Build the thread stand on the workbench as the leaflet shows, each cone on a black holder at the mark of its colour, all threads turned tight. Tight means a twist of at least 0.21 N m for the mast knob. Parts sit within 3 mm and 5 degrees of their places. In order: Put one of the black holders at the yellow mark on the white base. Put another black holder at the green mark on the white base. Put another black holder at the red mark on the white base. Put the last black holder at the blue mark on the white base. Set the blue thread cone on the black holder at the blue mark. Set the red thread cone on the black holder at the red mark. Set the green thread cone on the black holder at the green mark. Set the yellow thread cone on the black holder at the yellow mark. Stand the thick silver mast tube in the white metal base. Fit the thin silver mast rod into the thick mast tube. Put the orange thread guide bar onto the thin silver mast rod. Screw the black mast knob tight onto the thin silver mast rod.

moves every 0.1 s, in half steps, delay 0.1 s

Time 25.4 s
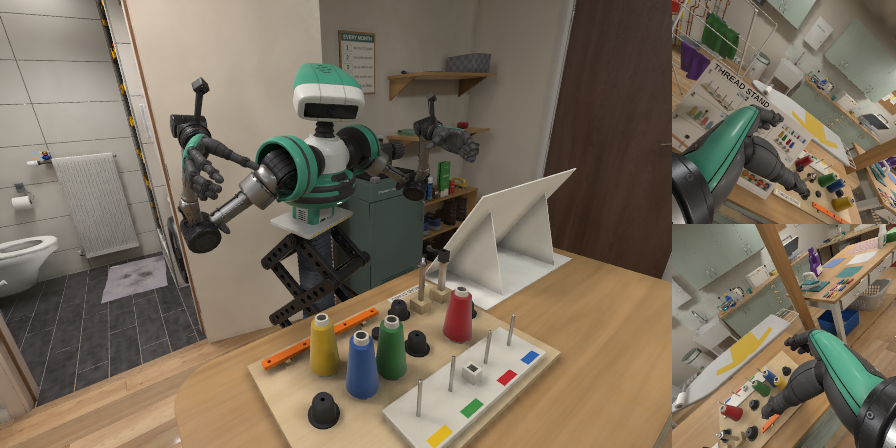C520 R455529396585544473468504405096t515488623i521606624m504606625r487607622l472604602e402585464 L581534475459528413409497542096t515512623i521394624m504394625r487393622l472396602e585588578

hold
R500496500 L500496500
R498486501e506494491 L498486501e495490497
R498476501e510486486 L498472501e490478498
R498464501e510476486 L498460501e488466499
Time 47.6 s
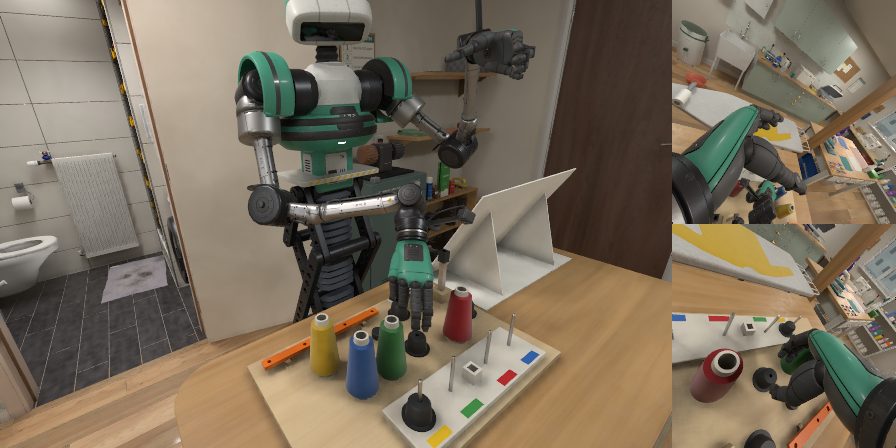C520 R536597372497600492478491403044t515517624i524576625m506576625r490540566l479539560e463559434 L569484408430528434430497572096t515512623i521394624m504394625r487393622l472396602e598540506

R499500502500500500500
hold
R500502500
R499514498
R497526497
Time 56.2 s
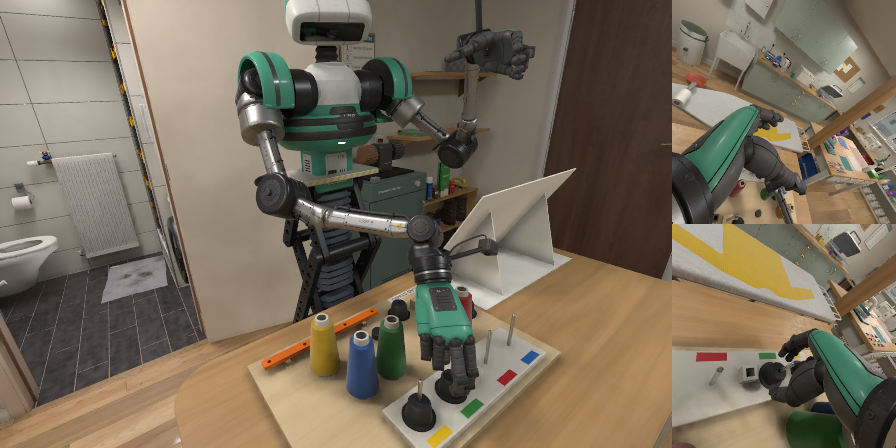C520 R541599345501600492498492400048t515515624i523578626m507579625r490540565l478539558e470550423 L568484408430528434430497572096t515512623i521394624m504394625r487393622l472396602e598540506

R489430526503500490500
R482434545505500483500
R473454563504498478500
R467478578504498476500
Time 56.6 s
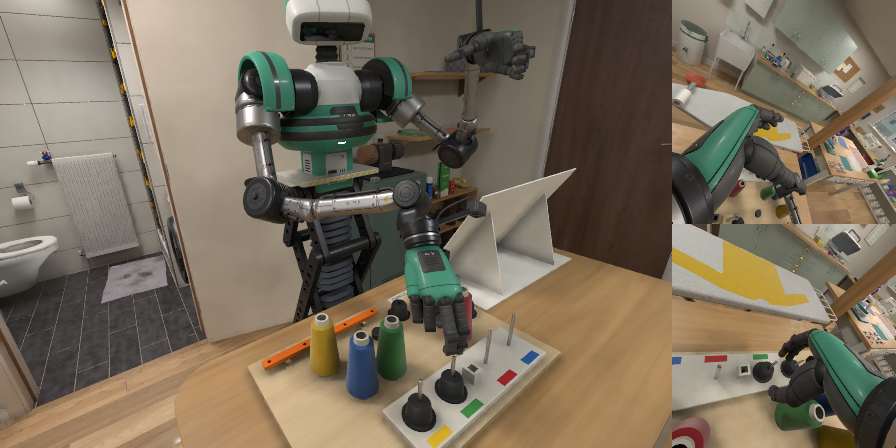C520 R540587352509599493498493400049t515515624i523579626m507579625r490540566l478539560e464552424 L569484408430528434431497572096t515512623i521394624m504394625r487393622l472396602e598540506

R463494592505500474500
R462500597505500474500e414530558
R461504597505498472500e409522561
R462510597505498472500
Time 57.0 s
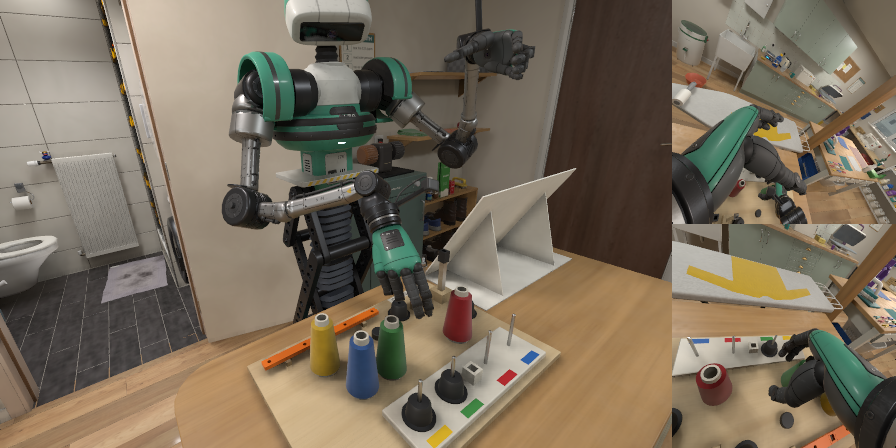C520 R533585371528596495498495400049t515515624i523579626m507579625r490540566l478539560e447559435 L568484408430528434431497572096t515512623i521394624m504394625r487393622l472396602e598540506

R462520595507498475500
R465530592506498477500
R473538578504498478500
R484542560503500480500
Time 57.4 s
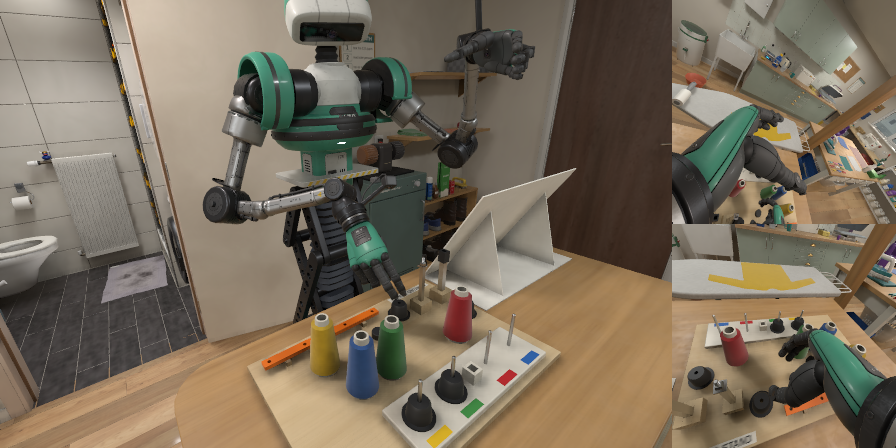C520 R527590391545589498499498400049t515515624i523579626m507579625r490540566l478539560e430561450 L568484408430528434431497572096t515512623i521394624m504394625r487393622l472396602e598540506

R496542536503500488500e475494533
R506536518
R507522506
hold
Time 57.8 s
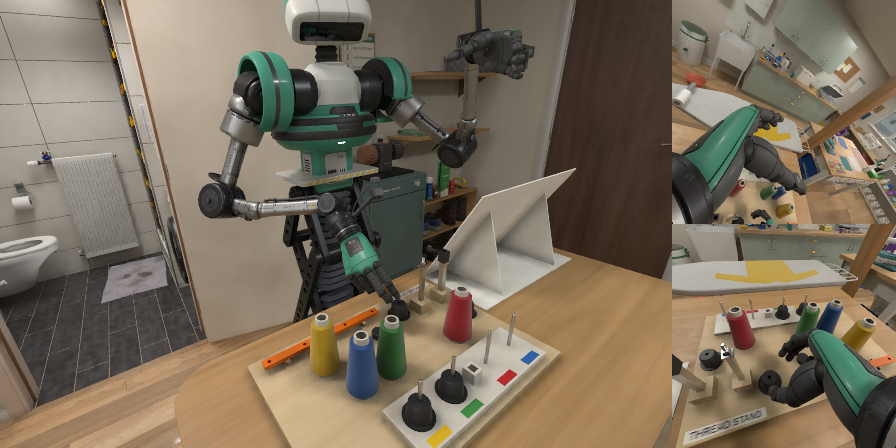C520 R527598398551586499500499400049t515515624i523579626m507579625r490540566l478539560e424561459 L568484408430528434430497572096t515512623i521394624m504394625r487393622l472396602e598540506

hold
hold
R504512499
R511528499500498500500
R515536500
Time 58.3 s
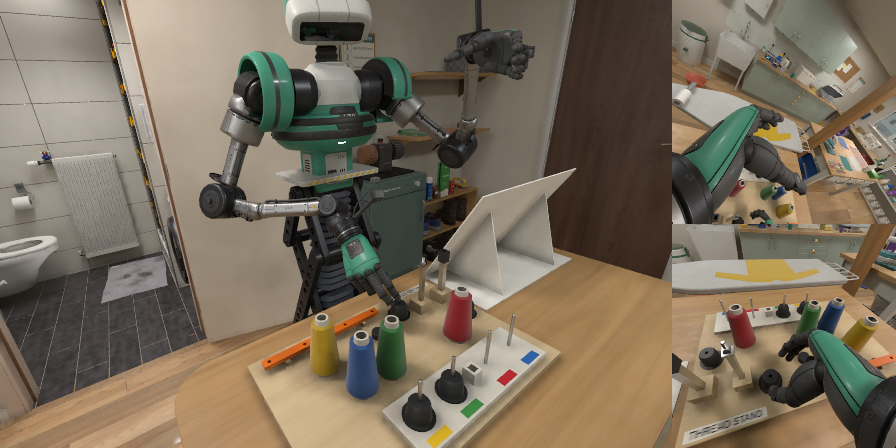C520 R527600398551586499500499400049t515515624i523579626m507579625r490540566l478539560e425561459 L568484408430528434430497572096t515512623i521394624m504394625r487393622l472396602e598540506

R516538500499498502500
R515534500
R512526501
R506516502
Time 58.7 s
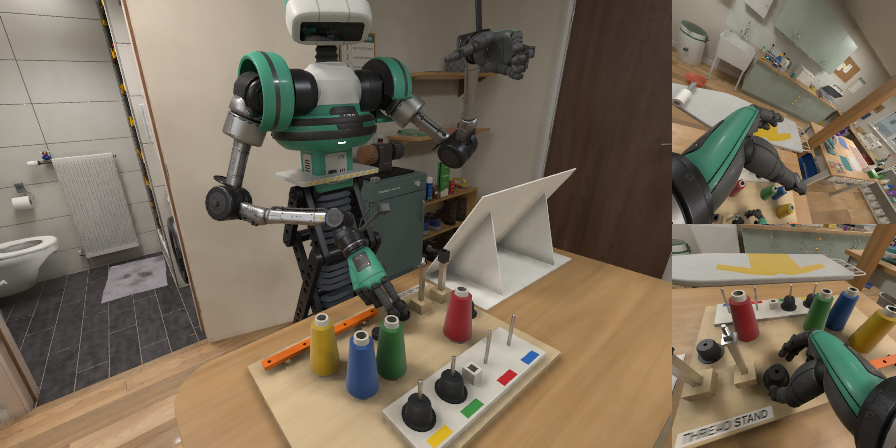C520 R531608398550587500501499400049t515515624i523579626m507579625r490540566l478539560e429563460 L568484408430528434430497572096t515512623i521394624m504394625r487393622l472396602e598540506

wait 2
R500498500
Rt500503500i500496500m500497500
R500500500t500505500i500494500m500495500
Rt500505500i500494500m500495500
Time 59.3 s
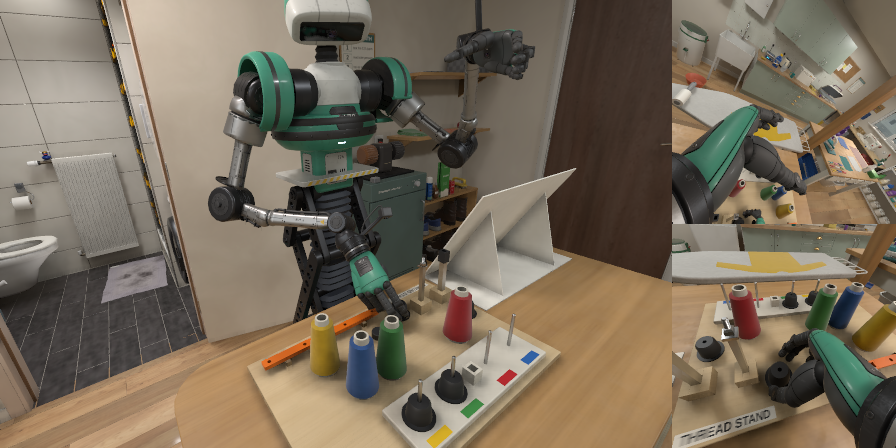C520 R531609398550587500501499400048t515515624i523578626m507578625r490540566l478539560e429563460 L568484408430528434430497572096t515512623i521394624m504394625r487393622l472396602e598540506

R500502500t500505500i500493499m500495500
Rt500504500i500493500m500495500
R502500501t500504500i500494500m500495500
R502500501500498500500t500504500i500495500m500495500
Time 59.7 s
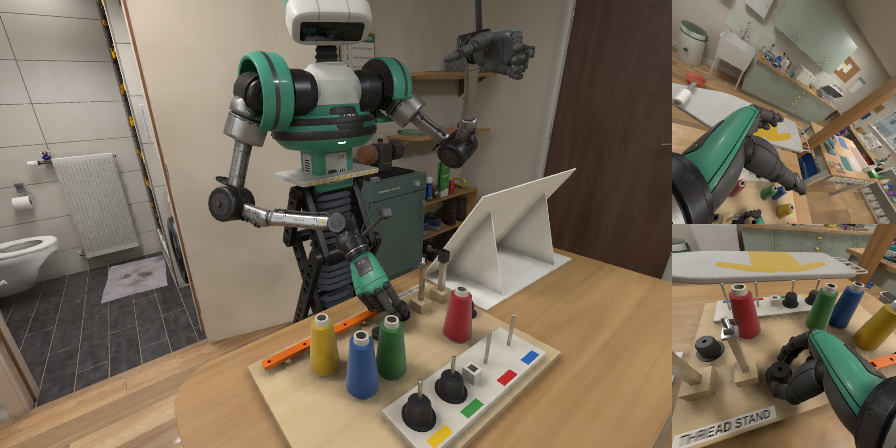C520 R531610398550587500501499400033t515522625i524568626m507570625r490540566l478539560e429563460 L568484408430528434430497572096t515512623i521394624m504394625r487393622l472396602e598540506

R500500500t500499500i500500499m500495500
R498500499500500500500t500502499i500497499m500499499
Rt500508498i500495499m500498499r500500499l501501499
R500500500500502500500t500514498i499493499m500497499r500500497l501500497
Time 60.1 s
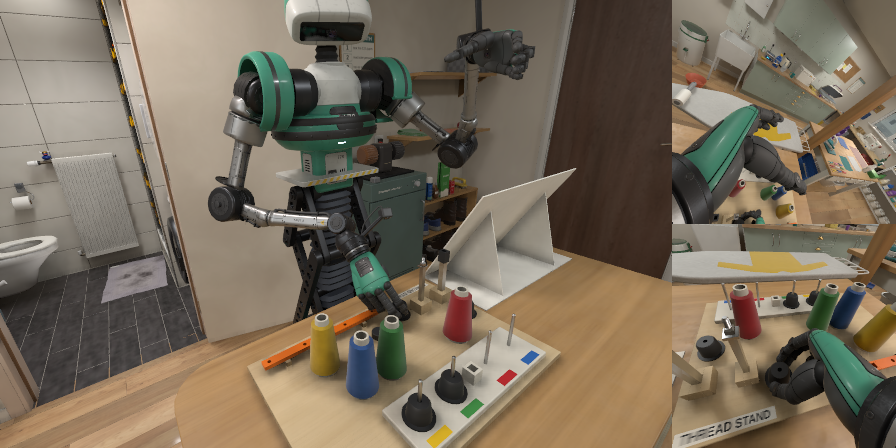C520 R531610398550587500501499400031t515521624i524566625m507568625r490540566l478539560e429563460 L568484408430528434430497572096t515512623i521394624m504394625r487393622l472396602e598540506

Rt501515497i499493498m499495498l501500497
Rm499494498r500500497l501500497
Ri499492498r500500497l501500497
Rr500500497
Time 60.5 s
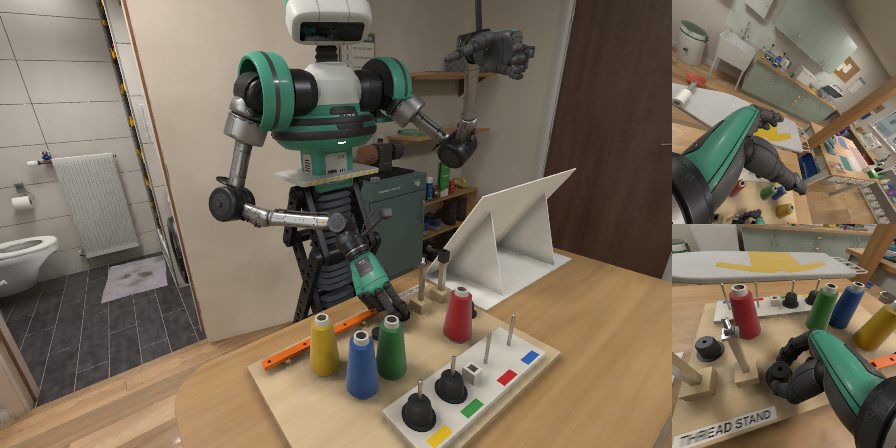C520 R531610398550587500501499400028t515523624i524566625m506568625r490540563l479539557e429563460 L568484408430528434430497572096t515512623i521394624m504394625r487393622l472396602e598540506

R500496500r500500497l500500498
R501482498
R503464497r500501497l500501498
R508450492e501498480
